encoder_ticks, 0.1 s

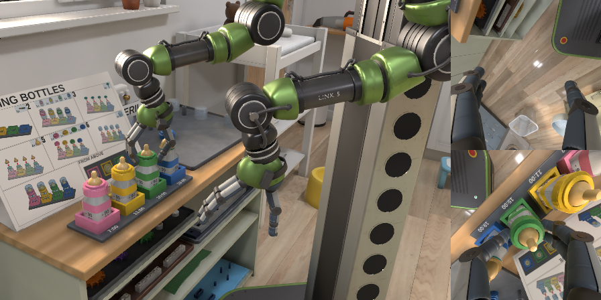R joints -18 4 77 1 -110 3, 430 -106 110, 18 5 -98, 95 26 19, 46, tips 0 -32 145, 12 31 146, -12 32 147. L joints 0 -29 107 0 -100 0, 258 219 119, 30 0 -95, -95 0 -30, 126, tips 0 75 145, 12 -74 147, -12 -74 147. Torso joints 784. Base. Camera 429 911 592, -18 -89 -41, -98 17 5
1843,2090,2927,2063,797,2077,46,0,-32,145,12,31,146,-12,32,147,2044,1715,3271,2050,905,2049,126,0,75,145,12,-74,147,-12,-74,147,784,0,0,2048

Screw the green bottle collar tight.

1866,2084,2933,2231,851,2439,31,0,-19,142,12,21,144,-12,21,145,2044,1715,3271,2050,905,2049,126,0,75,145,12,-74,147,-12,-74,147,784,0,0,2048
